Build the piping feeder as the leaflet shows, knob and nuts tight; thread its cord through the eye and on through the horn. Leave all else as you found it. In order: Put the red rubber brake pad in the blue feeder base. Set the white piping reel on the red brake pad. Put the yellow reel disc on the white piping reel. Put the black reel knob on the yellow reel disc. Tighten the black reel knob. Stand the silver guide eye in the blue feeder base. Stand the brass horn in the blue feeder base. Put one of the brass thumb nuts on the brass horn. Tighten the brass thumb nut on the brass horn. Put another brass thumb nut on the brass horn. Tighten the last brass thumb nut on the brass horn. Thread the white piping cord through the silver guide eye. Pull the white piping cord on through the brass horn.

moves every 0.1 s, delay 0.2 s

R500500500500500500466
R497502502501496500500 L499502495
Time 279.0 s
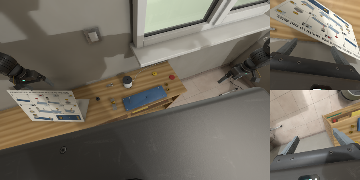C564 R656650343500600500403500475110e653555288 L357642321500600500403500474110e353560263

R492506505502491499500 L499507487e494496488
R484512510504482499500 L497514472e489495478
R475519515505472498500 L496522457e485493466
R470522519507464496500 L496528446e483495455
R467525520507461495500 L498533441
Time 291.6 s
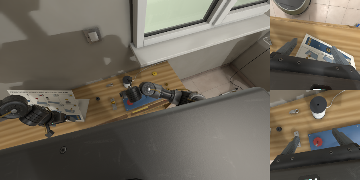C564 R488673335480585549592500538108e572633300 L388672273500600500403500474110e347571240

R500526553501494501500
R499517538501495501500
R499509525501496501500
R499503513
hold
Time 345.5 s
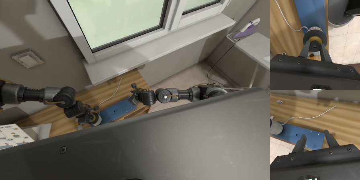C564 R489673323444575536555500584060e597623305 L425682284499600500493500400033e372579284

L500501499500557500500
L500501500500539500500
L500501500500519500500
hold
hold
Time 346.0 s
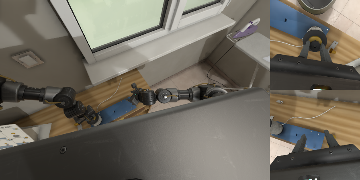C564 R489674323444575536555500584060e597623305 L425682283500600501422500438033e373577286

L500501499500500500500
L500501499500500500514
L500501499500500500509
hold
hold
hold
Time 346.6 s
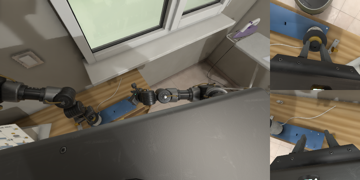C564 R489674323444575536555500584060e597623305 L425682283500600500420500439040e373577286

hold
L500499501500495500500
L500499501500487500500
L500498500500472500500
L500498499500456500500
L500498499500445500500e498503497
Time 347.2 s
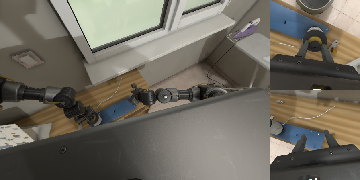C564 R489674323444575536555500584060e597623305 L425682284500600500427500432042e373578286

L500499500500439500500
L500499500500437500500
L500499500500436500500
L500500500500436500500e497504495
L500500500500435500500
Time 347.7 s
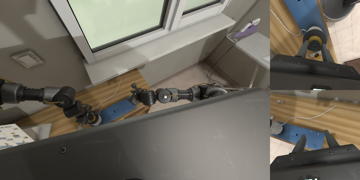C564 R489673323444575536554500584060e597623305 L425681283500600500508500400042e372580283

L500500500500435500500
L500500500500436500500
L500500500500436500500e498505495
L500500500500436500500
L501500500500437500500
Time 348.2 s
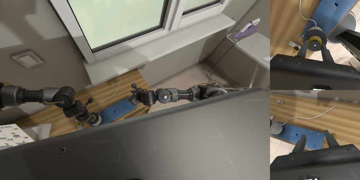C564 R489674323444575536555500584060e597623305 L425681283500600500590500456042e370583280

L501500500500436500500
L500500500500436500500e499505495
L499500500500436500500
L500500500500437500500
L500500500500436500500
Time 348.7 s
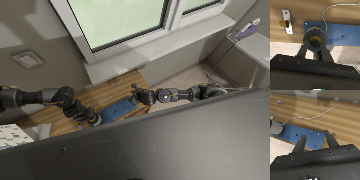C564 R489673323444575536555500584060e597623305 L425681283501600500589500546042e370584278

L500500499499436500500e502504498
L500500500500436500500
L500500500499437500500
L500500500500436500500
L500500500500436500500
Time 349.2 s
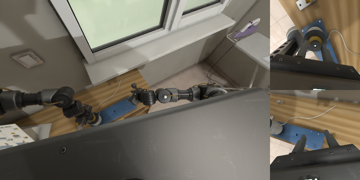C564 R489673323444575536555500584060e597623305 L425681283501600500508500600042e369586276

L500500499500436500500e501503498
L500500500499436500500
L501500500500436500500
L500501500500439500500
L500501500500444500500
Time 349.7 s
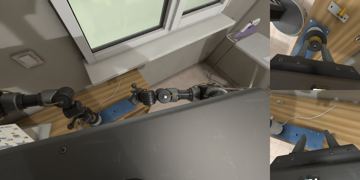C564 R489673323444575536555500584060e597623305 L425681284500600500413500550042e369589274

L499502500500454500500
L501502500500468500500
L500501500500481500500
hold
L500500500500497500460
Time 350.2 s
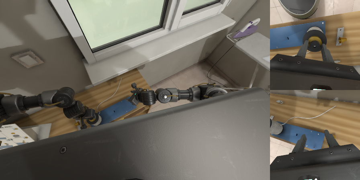C564 R489673323444575536555500584060e597623305 L425682283500600501403500478042e369592272

L500500499500500500460
L500500499500500500460
L500500499500500500467
hold
hold
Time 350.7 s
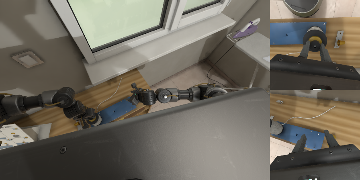C564 R489673323444575536555500584060e597623305 L425682283500600501404500473032e369592272

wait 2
L500500499500522500500e501495505
L500500499500544500500
L500500499500559500500
L500500499499561500500
L500500499500562500500
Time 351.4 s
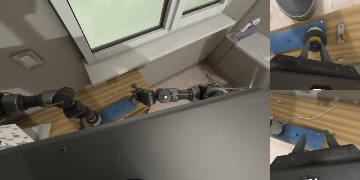C564 R489673323444575536555500584060e597623305 L425682283500600501401500516032e369590273

L500500499500562500500e502494506
L500500499500562500500
L500500499500562501500
L500500500500561500500
L500500500500561500500e502494506
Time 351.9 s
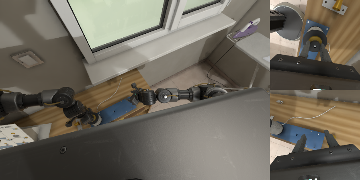C564 R489673323444575536555500584060e597623305 L425682283501600500450500587032e369588275

L500500500500561500500
L500500500500562500500
L500500500500561500500
L500500500500562500500e502494506
L500500500500561500500
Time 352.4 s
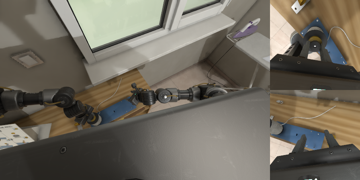C564 R489673323444575536555500584060e597623305 L425682283500600500545500590032e370586277

L500500500500561500500
L500500500500561500500
L500500500500561500500e502494507
L500500500500562499500
L500500500500562499500
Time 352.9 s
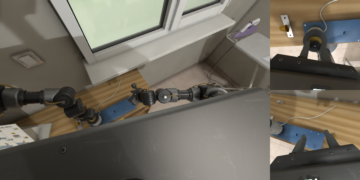C564 R489674323444575536555500584060e597623305 L425682283500600499600500503032e371584280

L500500500500561499500e502494505
L500500500500561500500
L500500500500561500500
L500500500500562500500
L500500500500561500500e503494506
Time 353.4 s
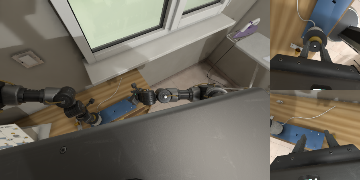C564 R489673323444575536555500584060e597623305 L425682283500600500558500418032e372581283

L500500500500562500500e501498502
L500500500500561500500
L500500500500561500500
L500500499500561500500
L500500499500558500500
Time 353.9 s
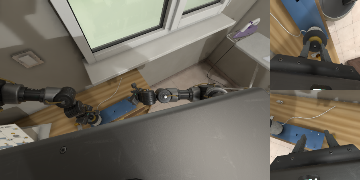C564 R489673323444575536555500584060e597623305 L425682283499600500464500407032e373580284

L500500499500540500500
L500500499499519500500
hold
hold
hold
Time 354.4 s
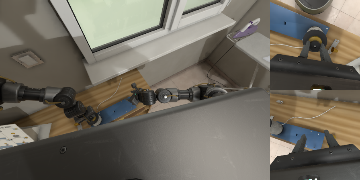C564 R489673323444575536555500584060e597623305 L425682283500600500420500439032e373578285

L500500499500500500514
L500500499500500500510
hold
hold
L500500501500495500500
L500499501500487500500
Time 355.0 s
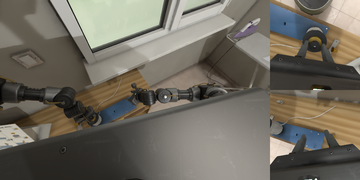C564 R489673323444575536555500584060e597623305 L425682283500600500420500439042e373579285

L500499500500473500500
L500498499500458500500
L500498500500445500500
L500498501500439500500
L500500500500438500500
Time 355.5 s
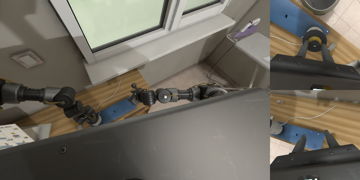C564 R489673323444575536555500584060e597623305 L425682283500600500442500418042e372579284

L500500500500437500500e499504496
L500500500500437500500
L500500500500437500500
L500500499500437500500
L500500500500437501500
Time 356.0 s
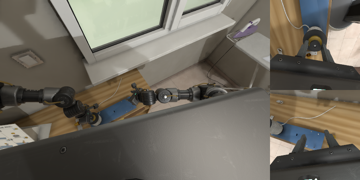C564 R489673323444575536555500584060e597623305 L425681283500600500546500411042e371582281

L500500500500436501500
L500500500500437500500e499504496
L501500500500436500500
L500499500500437500500
L500500500500437500500
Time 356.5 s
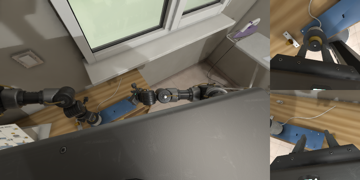C564 R489673323444575536555500584060e597623305 L425681283500600500600500492042e370585278

L500500500500437500500
L501500500500437500500e500504497
L500500500500437500500
L500500500500437500500
L500500500499437500500
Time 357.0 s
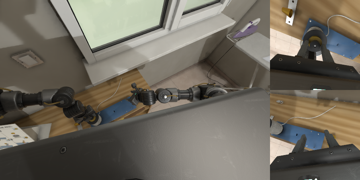C564 R489673323444575536555500584060e597623305 L425681283500600500560500580042e369587276

L500501500499440500500
L500502500500445500500e501504498
L500502499500456500500
L500501500500468500500
L500501500500482500500
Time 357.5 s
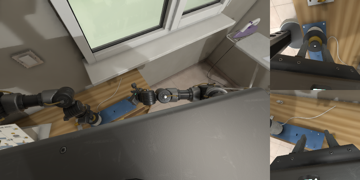C564 R489673323444575536555500584060e597623305 L425682283500600500469500595042e369589274

L500501500500492500500
L500500500500498500460
L500500500500500500460
L500500500500500500460
L500500500500500500490
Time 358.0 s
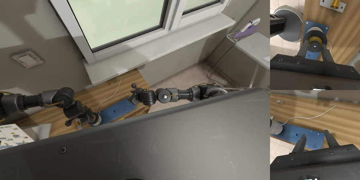C564 R489673323444575536555500584060e597623305 L425682283500600500448500586035e369590273

L500500500500500500490
L500500500500500500490
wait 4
L500500500500521500500
L500500500500543500500
L500500500500558500500
L501500500500560500500e502494507
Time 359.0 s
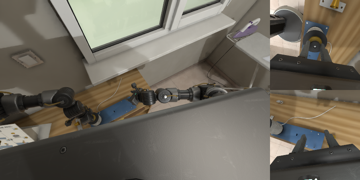C564 R489673323444575536555500584060e597623305 L425682283500600500461500592033e369590274

L501500500500560500500
L501500500500559500500
L500500499500560500500
L500500499500560500500e501494506
L500500499500560500500
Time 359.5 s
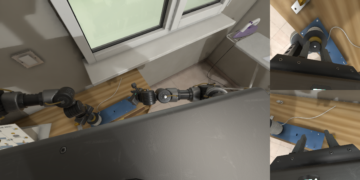C564 R489673323444575536555500584060e597623305 L425682284500600500552500585033e369587276

L500500499500560500500
L500500500500560500500
L500500500500558500500
L500500500500547500500e501494505
L500500500500498500500
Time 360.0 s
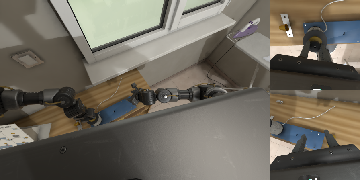C564 R489673323444575536555500584060e597623305 L425682283500600500600500507032e370585279

hold
hold
hold
hold
L500500499500498500514
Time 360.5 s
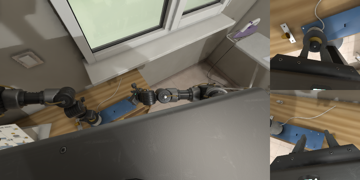C564 R489674323444575536555500584060e597623305 L425682283500600500600500499032e370585279

L500500499500499500510
hold
hold
L500500500500499500500
hold
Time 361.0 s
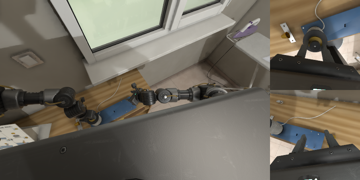C564 R489673323444575536555500584060e597623305 L425682283500600500600500500042e370585279

hold
R502501500496503502500 L500491500
R503501499490506504500 L497482502500502499503
R506502500482512507500 L485479512503510496500
R508503500475517510500 L470484523505519493500
R510505500470520510500 L457495531508527490500
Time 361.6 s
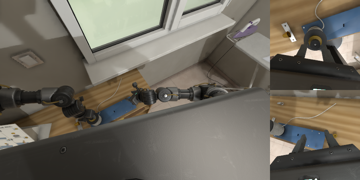C564 R490674323443576532560511579060e597622305 L424678285502600500600498496045e367582277

R509505498469521510500 L451504534510531489500
R509504499468521508500 L448514535512532489500
R510504499468522507500 L448519536514533489500
R511504500467522506500 L449524535515531490500
R511504499467522505500 L449527535515529492500
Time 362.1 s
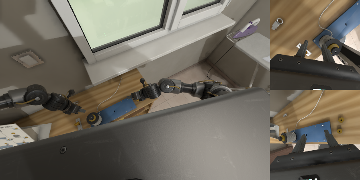C564 R494676323440579515575548545060e601620307 L405679298518598509589488455045e355575260

R510503500467522504500 L449531533515525493500
R510503499466522503500 L450533532514523494500
R511504500466522501500 L454533528512518496500
R511504499466522500500 L461530525510514497500
R511503500466521498500 L472522519507509499500
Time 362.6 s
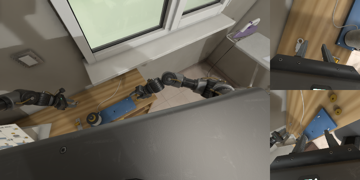C564 R499678322437577493577561480060e602618309 L379694314537591520558494419045e357582259

R511503499466521497500 L482515512504505499500
R510502499466520496500 L491508506502502500500
R510503498466520495500
R509502499468518494500
R509502500471516494500
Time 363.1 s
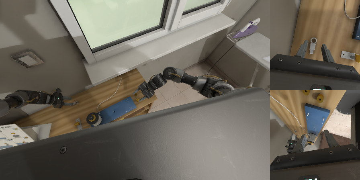C564 R504679322435571473563531429060e601617310 L370700319540589523550499414045e363589264

R507501500478512495500
R505501500485508497500
R502500499493503498500 L500500500
R501500500497501499500
hold
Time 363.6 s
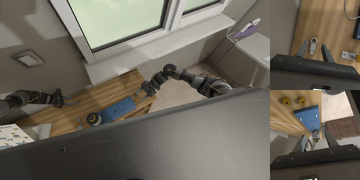C564 R507680322435566462550500413060e598617312 L370700319540589523551499414045e363589264

hold
hold
L501508500500499500500
L501517501
L501525501500498500500
L500525501
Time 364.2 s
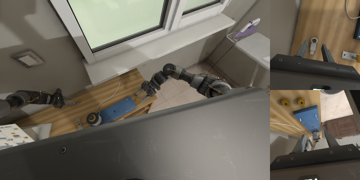C564 R507680322435566462550500413060e598617312 L370702319540589523551499414045e363590265

L501522500
L501515500
L500510500
L499506500
hold
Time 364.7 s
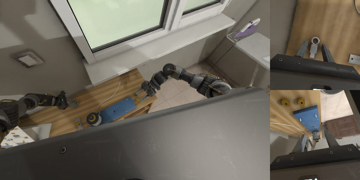C564 R507680322435566462550500413060e598617312 L370712320540589524552499415045e373601268

hold
L501501500
L501500500500500500460
L501500500500500500460
L500500500500500500460
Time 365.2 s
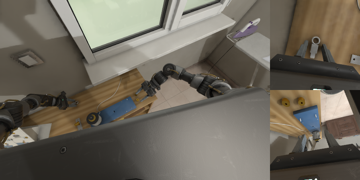C564 R507680322435566462550500413060e598617312 L370713320540589524552499415045e374602268

hold
L500500500500500500460
L500500500500500500472
hold
hold
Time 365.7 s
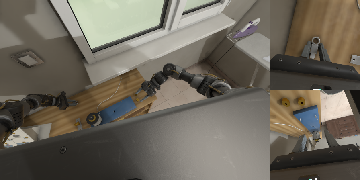C564 R507680322435566462550500413060e598617312 L370713320540589524552499415027e374602268

L500500500500500500515
L500500500500500500514
hold
hold
hold
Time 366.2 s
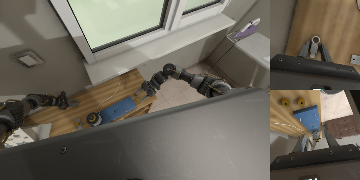C564 R507680322435566462550500413060e598617312 L370713320540589523552499415035e374602268

L498500499
L496500498500499500500
L495500497
L495500497
L496500497
hold
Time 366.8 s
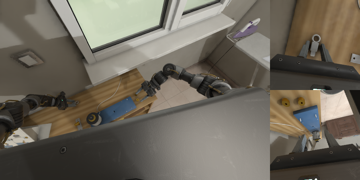C564 R507680322435566462550500414060e598617312 L369713319540589524553499415035e374603268

hold
hold
L500500500500499500465
hold
hold
hold
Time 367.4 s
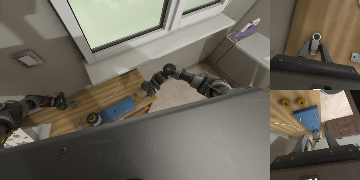C564 R507680322435566462550500413060e598617312 L368713318539589524554499416035e374603268

hold
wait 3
L504492500
L511485500
L530482501500501500500
L551485501
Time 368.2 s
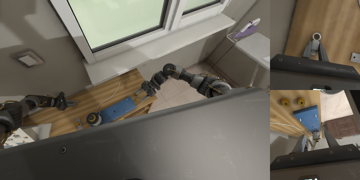C564 R507680322435566462550500413060e598617312 L369712318539589524554499416021e370599266

L565488504
L568489506500501500500
L570492509
L570493510
L569495508e514505517
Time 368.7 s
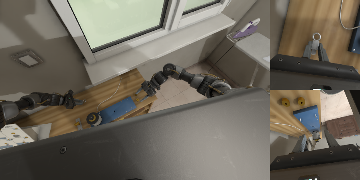C564 R507680322435566462550500414060e598617312 L393706320539589524553499415021e366593265

L569496505
L570497500500501499500
L570498495
L569498489
L568497485
